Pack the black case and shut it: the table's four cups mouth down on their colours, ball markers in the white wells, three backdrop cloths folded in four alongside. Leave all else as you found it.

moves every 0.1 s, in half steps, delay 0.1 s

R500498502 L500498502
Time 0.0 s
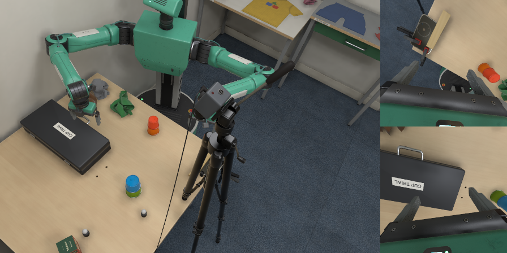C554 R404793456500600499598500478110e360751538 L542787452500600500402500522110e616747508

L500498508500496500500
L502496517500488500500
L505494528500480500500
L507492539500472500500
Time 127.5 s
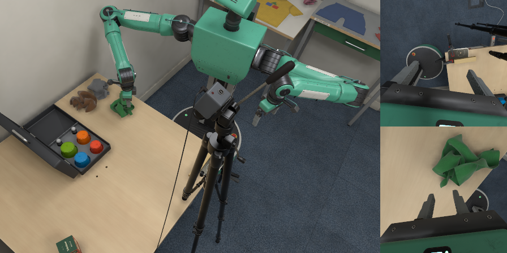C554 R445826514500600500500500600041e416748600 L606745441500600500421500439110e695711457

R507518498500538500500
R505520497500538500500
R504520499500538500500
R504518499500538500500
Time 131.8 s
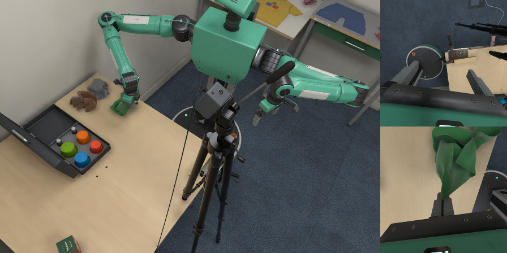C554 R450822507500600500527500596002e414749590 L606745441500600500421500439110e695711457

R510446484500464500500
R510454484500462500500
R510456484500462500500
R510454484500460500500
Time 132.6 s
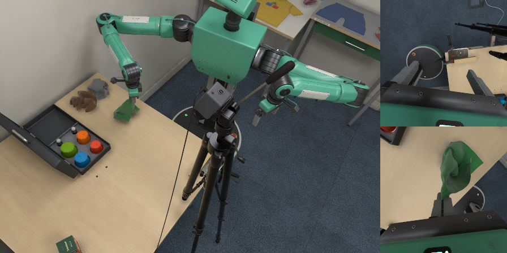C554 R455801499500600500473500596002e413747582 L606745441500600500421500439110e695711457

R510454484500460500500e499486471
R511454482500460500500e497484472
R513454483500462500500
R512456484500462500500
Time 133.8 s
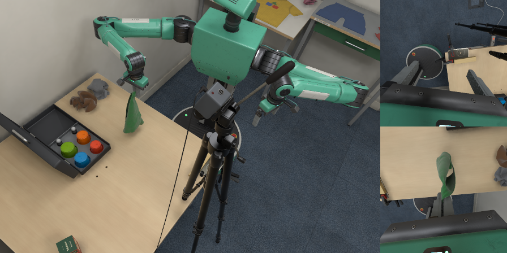C554 R462773488500600500410500544002e414739564 L606745441500600500421500439110e695712457

R509466488498462500500
R509468488500462500500
R507468489500462500500e503484480
R507468489500460500500e504468483
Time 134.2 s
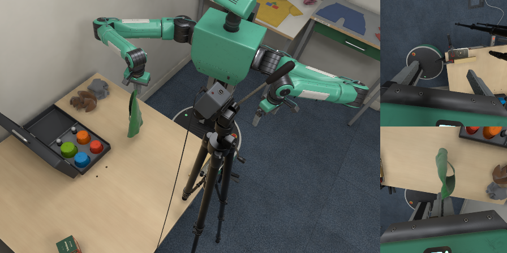C554 R463766485500600500401500517002e415736559 L606745441500600500421500439110e695712457

R509468490500460500500e504466484
R509466490500462500500e503468486
R507466489500462500500e505464487
R507468489500462500500e506470485
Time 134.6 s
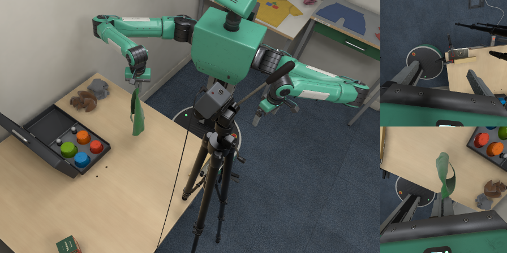C554 R465760482500600500401500489002e415729557 L606745440500600500421500439110e695711457

R509468490498462500500e506478483
R509466490498462500500e508470485
R509466490500460500500e508468485
R509466490500460500500e508472485
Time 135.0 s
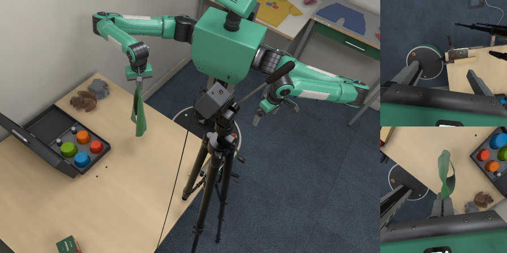C554 R466753480500600499407499462002e417723554 L606745440500600500421500439110e695712457

R509468490500462500500e509466488
R507468489500462500500e510468486
R509466490500462500500e508478484
R507468489500462500500e509472488
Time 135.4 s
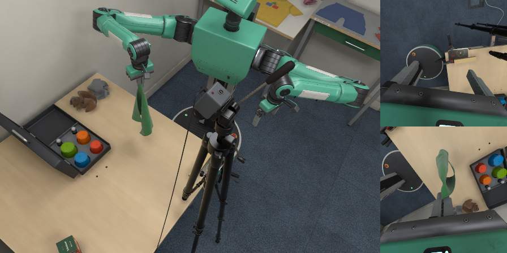C554 R468747477500600500422500437002e419717551 L606745440500600500421500439110e695711457

R506470491500462500500e511470488
R506472491500468500500e509476490
R505478495500476500500e508480492
R502488499500486500500e505486497
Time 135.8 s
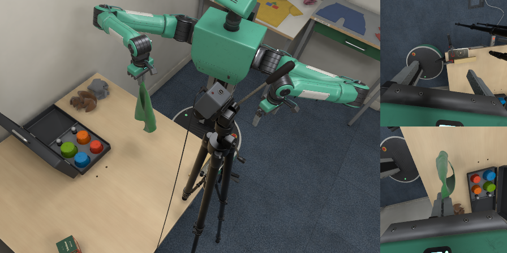C554 R469741475500600500440500420002e421711550 L606745440500600500421500439110e695711457

hold
hold
hold
R501498502
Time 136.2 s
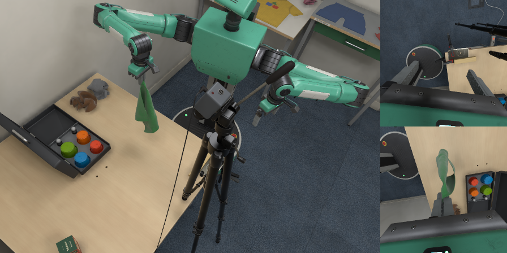C554 R469740474500600500443500418002e421710550 L606745440500600500421500439110e695711457

hold
R501498504
hold
hold
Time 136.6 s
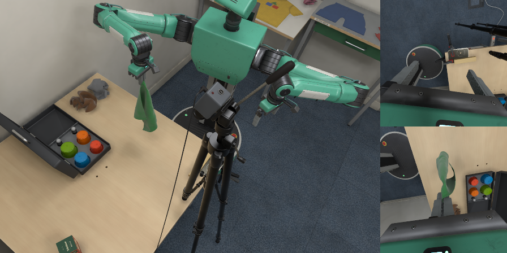C554 R470740474500600500443500418002e421710550 L606745440500600500421500439110e695711457

hold
hold
hold
hold
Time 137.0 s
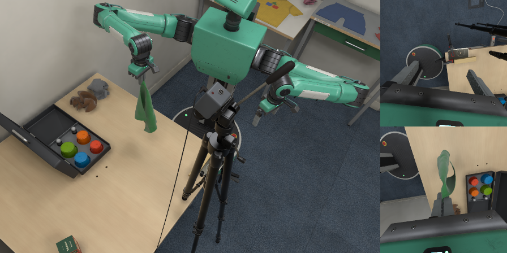C554 R470740475500600500443500418002e421710550 L606745440500600500421500439110e695711457

hold
hold
hold
hold
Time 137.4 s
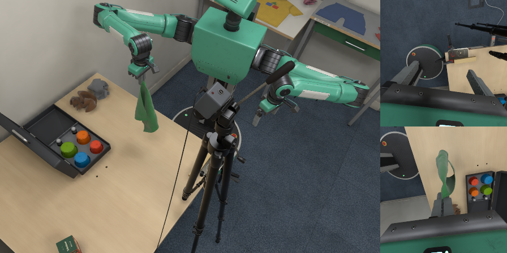C554 R470740475500600500443500418002e421710550 L606745440500600500421500439110e695711457

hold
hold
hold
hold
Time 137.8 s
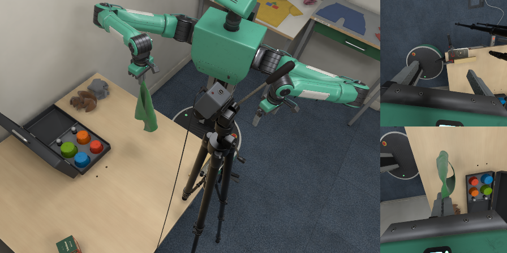C554 R470740475500600500443500418002e421710550 L606745440500600500421500439110e695711457

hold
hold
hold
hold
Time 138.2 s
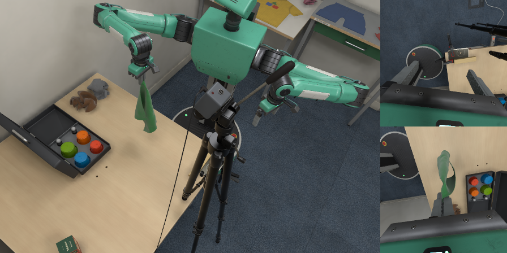C554 R470740475500600500443500418002e421710550 L606745440500600500421500439110e695711457

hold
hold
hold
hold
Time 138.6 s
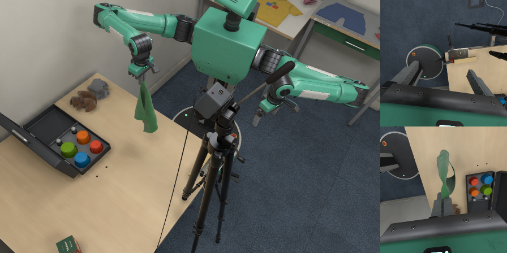C554 R470740475500600500443500418002e421710550 L606745440500600500421500439110e695711457

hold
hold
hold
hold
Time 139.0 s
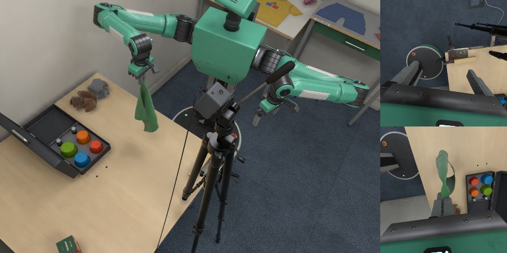C554 R470740475500600500443500418002e421710550 L606745440500600500421500439110e695711457

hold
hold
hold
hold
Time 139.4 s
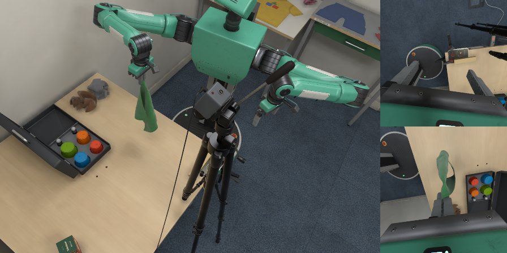C554 R470740475500600500443500418002e421710550 L606745440500600500421500439110e695711457

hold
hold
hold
R499498506 L479506509503498505496
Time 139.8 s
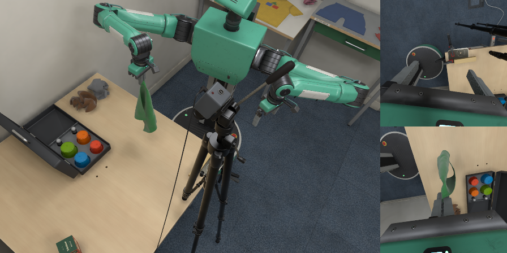C554 R470740475500600500443500418002e421710550 L606745440500600500421500439110e695711457

R497498512500498500500 L456516518506496510489
R494498517500496500500 L432526524508492516500
R491500518500494500500 L415532528509490521494e466490473
R491500520500494500500 L406532530511490521500e461490467
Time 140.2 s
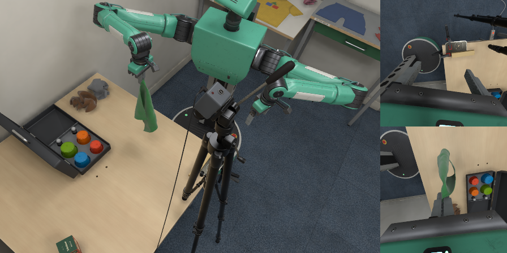C554 R468740477500600500445500416002e420711552 L593750444490599505424495435093e690710453

R491498520500494500500 L406532530511490521493e457492466
R491498520500494498500 L406534530511490523500e457498466
R491498520500494498500 L408534530511490523493e455502466
R493498521500494500500 L408532530511490523500e453504466
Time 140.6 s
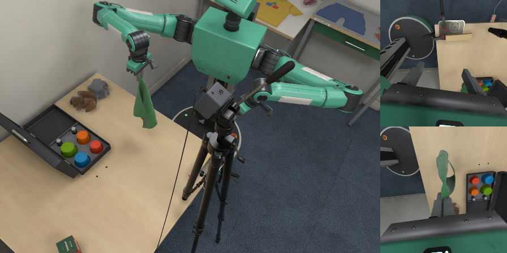C554 R466740481500600500448500414002e419712556 L573758450474596512430490430079e681709446

R493498521500492500500 L406534530511488523493e449506465
R493498521500494500500 L406534530511488523500e447510464
R491498520500494500500 L408534529511490523496e445514466
R493498521500494500500 L411532527514490526500e448520468
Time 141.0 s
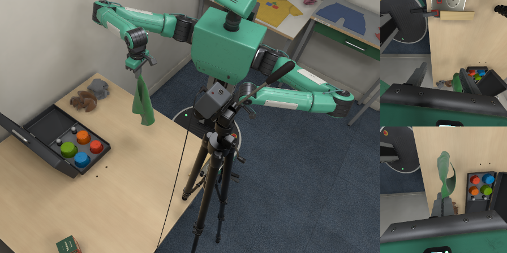C554 R464740485500600500453500412002e418713560 L554765456459590517437485423068e669710438

R493500521500494500500 L415532526518490527497e454528470
R493498519500494500500 L419532525520490528500
R493498519500494500500 L422532524522490528496
R493498519500494500500 L422532524522490528500
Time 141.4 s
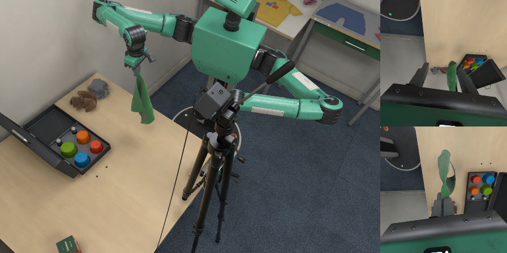C554 R462740488500600500456500410002e417714564 L536772461442577525446486417061e660717432

R493500521500494500500 L424532524522490526497
R493498521500494500500 L424532524522490526500e450546477
R491498520500494500500 L425532520522488528497
R491498518500494500500 L424532522522488528500
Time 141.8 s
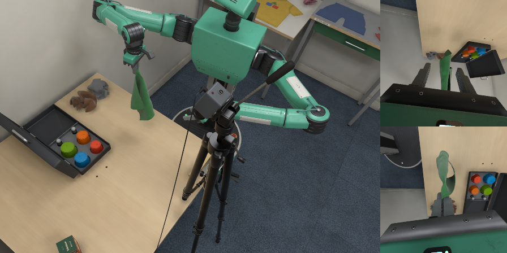C554 R460740492500600500460500408002e416716568 L520779466427561532454490412055e649726428

R493498519500494500500 L425530520522490528497
R493498519500494500500 L425530520522490528500
R495498519500494500500e500504508 L427530519520490526500e446588493
R496498516500494500500e499500512 L442526518517492523500
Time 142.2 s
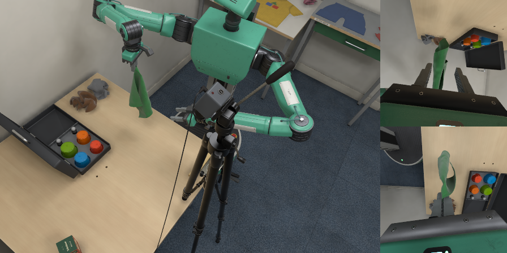C554 R458740496500600500464500407002e415717572 L504785470415540534461497408052e637740425

R497498512 L457520514514494518500
L478510507508496510500
R503498505 L493502504503498505497
L501498502500498502497
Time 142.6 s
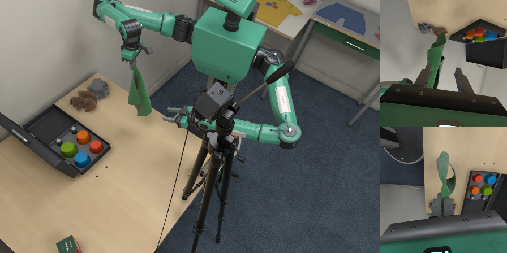C554 R458741497500600500466500406002e415717574 L497788472411531534464500407049e634753426

hold
L503498503500500500500
hold
L501498502
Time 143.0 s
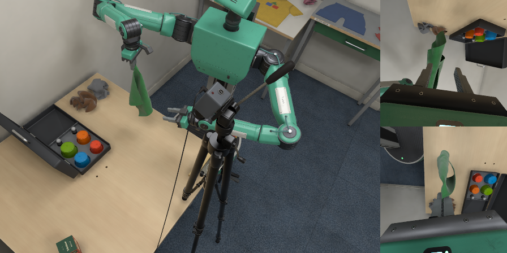C554 R458741497500600500466500406002e415717574 L498788472411531534464500407049e634754426

hold
hold
hold
hold
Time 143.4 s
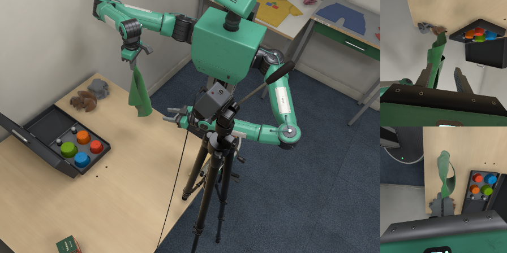C554 R458741497500600500466500406002e415717574 L498788472411531534464500407049e634754426

L503498503
R504496499 L505498503
hold
hold
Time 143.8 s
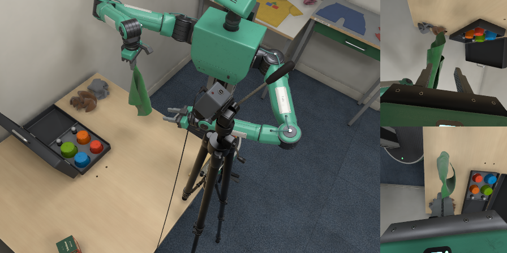C554 R458740497500600500466500406002e415717573 L498788472411531534464500407049e634753426

hold
hold
hold
hold
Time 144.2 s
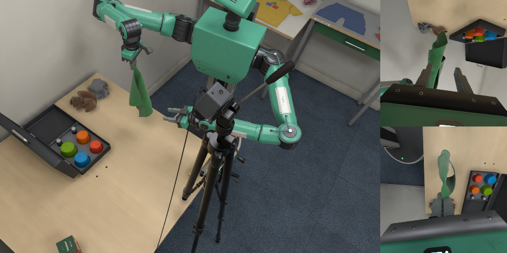C554 R458740497500600500466500406002e415717573 L498788472411531534464500407049e634754426

hold
hold
hold
hold
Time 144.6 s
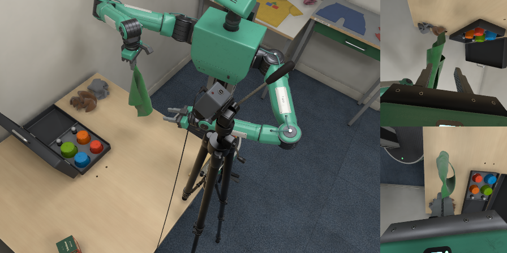C554 R458740497500600500466500406002e415717573 L498788472411531534464500407049e634753426

hold
hold
hold
R504504501500496500500 L499496506
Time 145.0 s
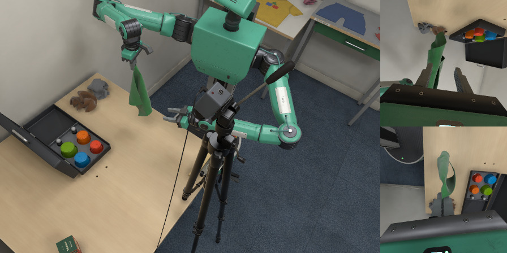C554 R458740497500600500466500406002e415717573 L498788472411531534464500407049e634753426

R503512503500492500500 L494492509
R503518503500490500500 L489488512
R501522502500488500500 L486486513500500500497
R502524500500486500500 L486484513
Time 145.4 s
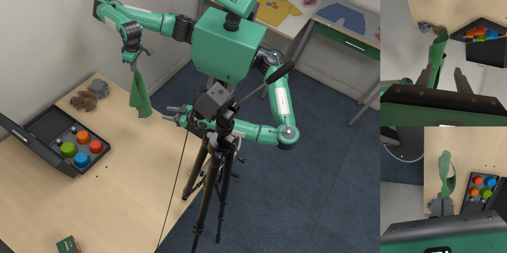C554 R458744497501600500472500404002e415719574 L495786473411531534464500407046e632757426

R504526501500486500500 L486484513
R504524501500486502500 L486484513
R503524503500486502500 L486484513
R503524503500486500500 L486484513e484506500
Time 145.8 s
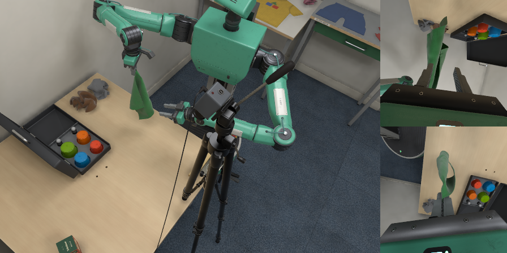C554 R458750497500600500482500402002e414721575 L492783475411531534464500407046e629759427

R502524500500486500500 L486486513500500500496e479504501
R502524500500486500500 L484486513e479504501
R504526501500486500500 L484486513e479506501
R503524503500486500500 L486484513e479504501
